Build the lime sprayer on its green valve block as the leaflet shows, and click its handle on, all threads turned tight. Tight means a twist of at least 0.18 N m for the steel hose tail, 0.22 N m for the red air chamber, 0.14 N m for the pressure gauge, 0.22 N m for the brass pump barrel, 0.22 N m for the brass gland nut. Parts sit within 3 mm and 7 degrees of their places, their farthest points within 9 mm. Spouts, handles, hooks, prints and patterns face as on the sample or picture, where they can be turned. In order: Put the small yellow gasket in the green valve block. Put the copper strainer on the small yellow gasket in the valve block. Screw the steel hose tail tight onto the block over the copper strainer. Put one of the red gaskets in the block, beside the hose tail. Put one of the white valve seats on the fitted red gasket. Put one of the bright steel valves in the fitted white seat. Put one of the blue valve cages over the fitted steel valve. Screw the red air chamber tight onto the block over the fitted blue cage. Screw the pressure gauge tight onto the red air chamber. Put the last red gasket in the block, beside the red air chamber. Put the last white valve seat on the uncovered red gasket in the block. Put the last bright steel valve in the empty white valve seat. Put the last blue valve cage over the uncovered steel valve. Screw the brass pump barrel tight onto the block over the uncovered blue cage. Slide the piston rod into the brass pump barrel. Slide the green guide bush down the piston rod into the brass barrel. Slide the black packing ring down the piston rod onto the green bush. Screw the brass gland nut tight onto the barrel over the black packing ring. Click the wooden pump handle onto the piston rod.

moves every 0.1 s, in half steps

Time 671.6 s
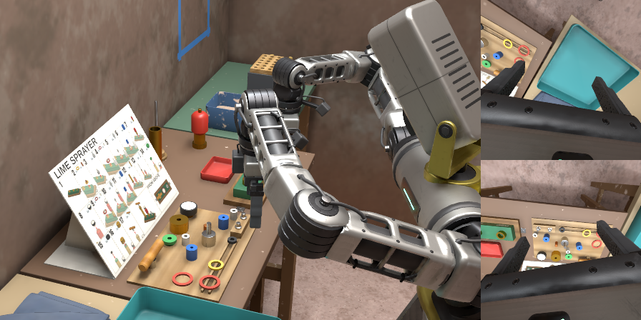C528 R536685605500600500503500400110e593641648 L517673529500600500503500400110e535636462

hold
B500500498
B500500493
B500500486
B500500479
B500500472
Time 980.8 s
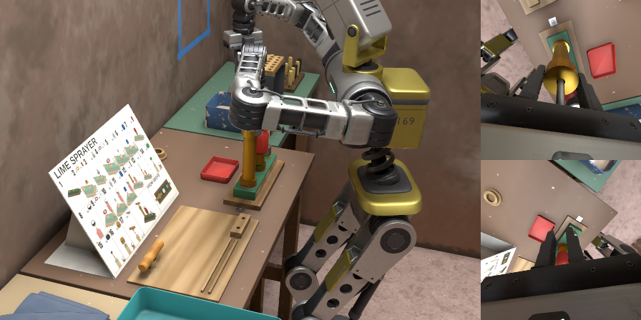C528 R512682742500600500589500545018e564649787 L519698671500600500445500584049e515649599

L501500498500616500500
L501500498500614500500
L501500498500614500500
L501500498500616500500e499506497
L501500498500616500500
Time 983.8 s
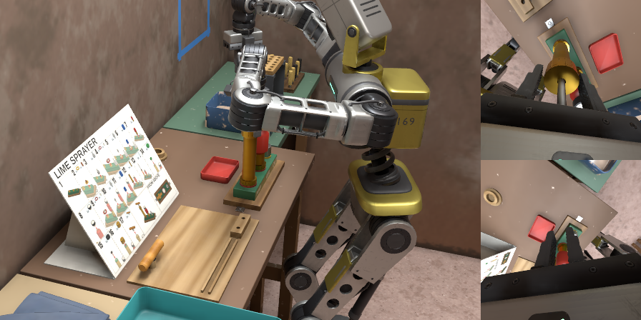C528 R512682742500600500589500545018e564649787 L519698671500600500443500582056e515650599

L500500500500394500500
L500500500500394500500e503484499
L500500500500396500500
L500500500500396500500
L500500500500394500500
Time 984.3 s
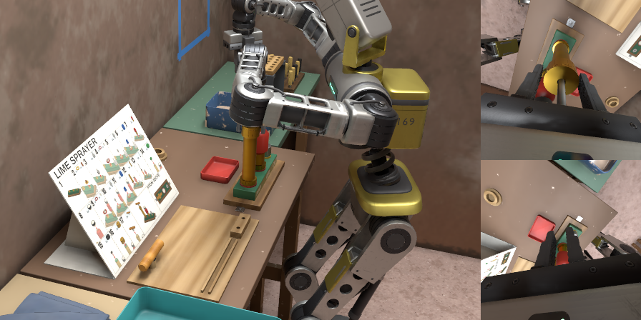C528 R512682742500600500589500545018e564649787 L519698671500600500400500500056e515647599

L500500500500394500500
L500500500500396500500e504480498
L500500500500396500500
L500500500500394500500
L500500500500394500500
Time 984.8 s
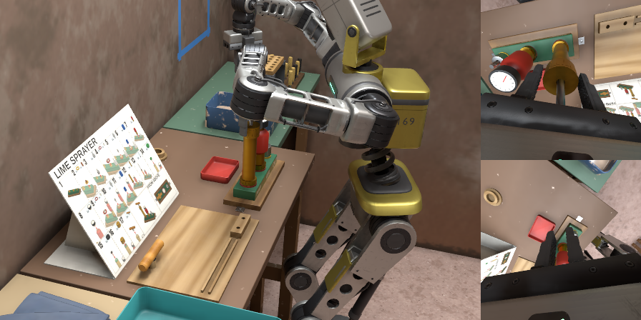C528 R512682742500600500589500545018e564649787 L519698671500600500435500424056e516643599

L500500500500396500500e506478499
L500500500500402500500
L500498500500438500500
hold
L500500500500496500500
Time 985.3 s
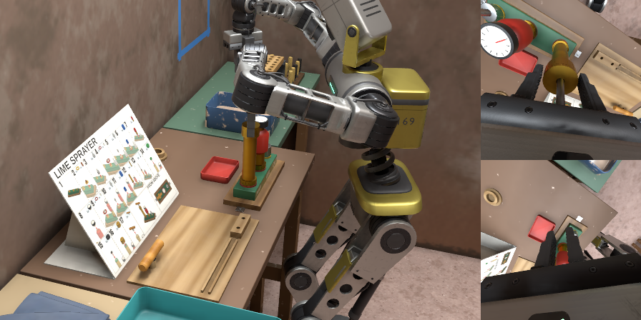C528 R512682742500600500589500545018e564649787 L519698671500600500496500400056e517639599

L500500500500500500481
hold
hold
L500500500500500500500
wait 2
L499500497500546500500
L499502497500592500500
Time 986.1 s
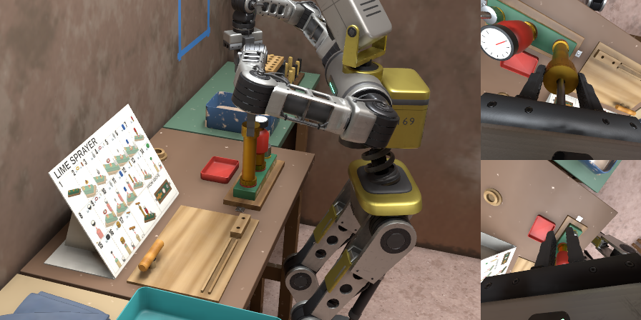C528 R512682742500600500589500545018e564649787 L519698671500600500484500401049e517640599

L500502500500614500500
L500502500500616500500e496516500
L500502500500614500500
L500502500500614500500
L500502500500614500500
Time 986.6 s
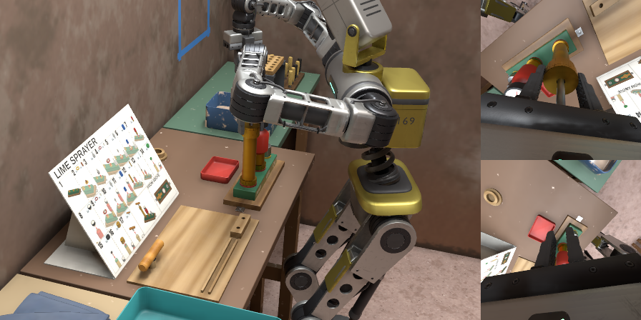C528 R512682742500600500589500545018e564649787 L519698671500600500407500464049e515645599

L500502500500616500500
L500502500500616500500e498512499
L500502500500614500500
L501502498500614500500
L501502498500614500500
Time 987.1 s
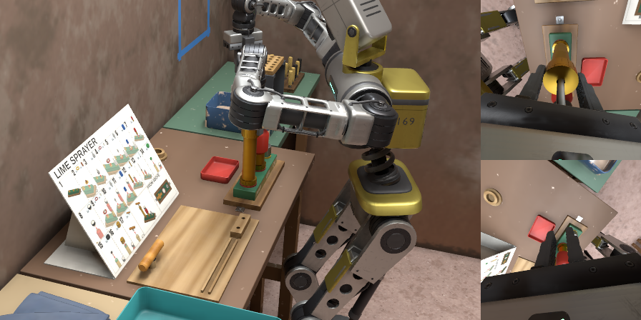C528 R512682742500600500589500545018e564649787 L519698671500600500422500562049e515649599

L501502498500616500500e499508502
L501500498500616500500
L501500498500614500500
L501500498500614500500
L501500498500616500500
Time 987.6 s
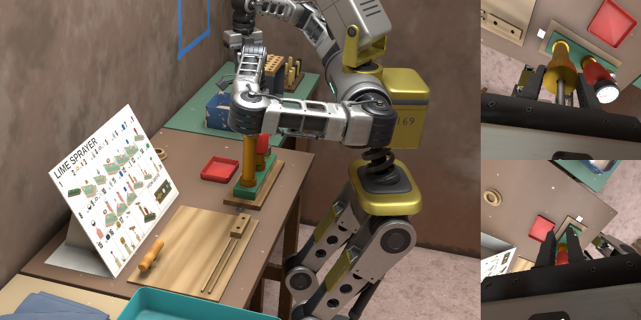C528 R512682742500600500589500545018e564649787 L519698671500600500515500599049e514652599

L501500498500616500500e500506504
L501500498500614500500
L501500498500614500500
L501500498500614500500
L501500498500608500500
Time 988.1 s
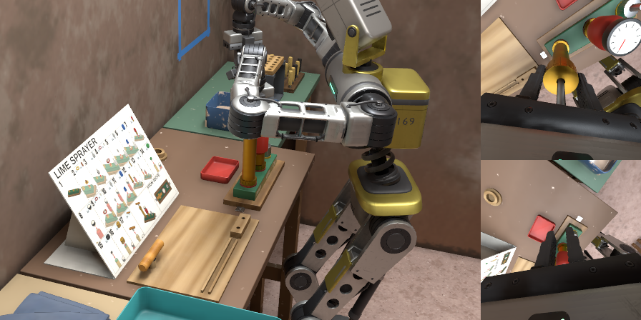C528 R512682742500600500589500545018e564649787 L519698671500600500592500539049e514655600

L501500498500574500500e500500500
hold
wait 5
L503500499
hold
hold
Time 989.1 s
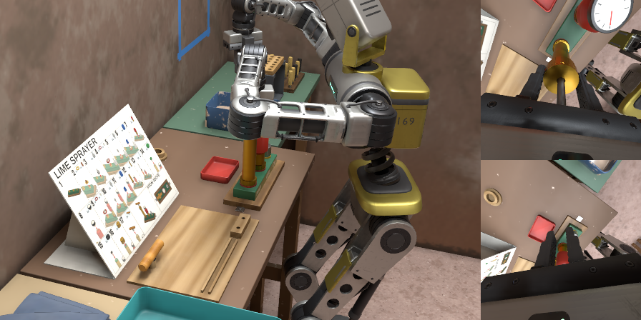C528 R512682742500600500589500545018e564649787 L519698670500600500600500509049e514655599

L502500501500504500510
L502500501500504500508
hold
hold
L500500500500476500500
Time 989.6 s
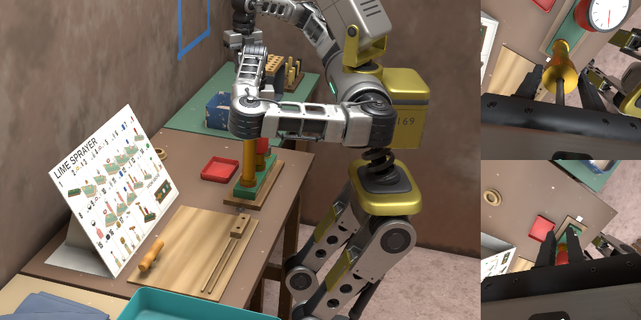C528 R512682742500600500589500545018e564649787 L519698671500600500600500507057e514655600

L500500500500434500500
L500500500500426500481
L500500500500458500500
hold
hold
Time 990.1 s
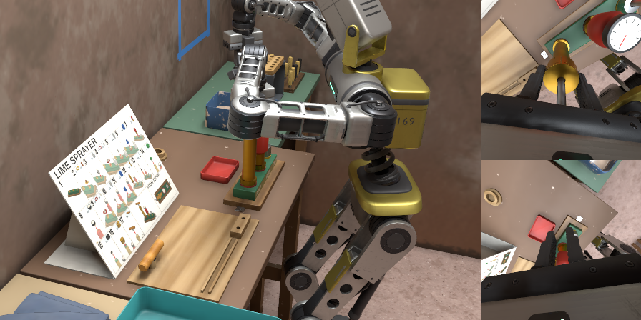C528 R512682742500600500589500545018e564649787 L519698670500600500590500544049e514655599

hold
hold
L502500501500522500500
L501500503500566500500
L502500501500580500500
L502500501500550500500e500498500
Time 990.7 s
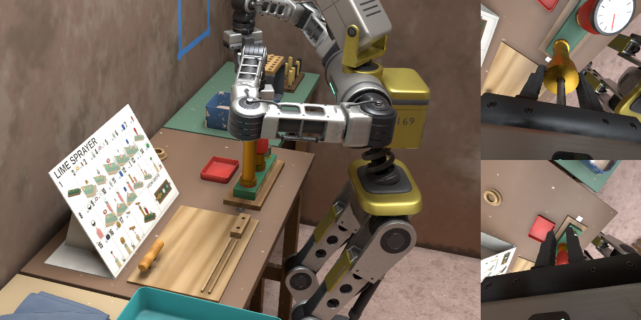C528 R512682742500600500589500545018e564649787 L519699670500600500599500510050e514656600

hold
L503500499500508500500
hold
hold
L502500501500504500510
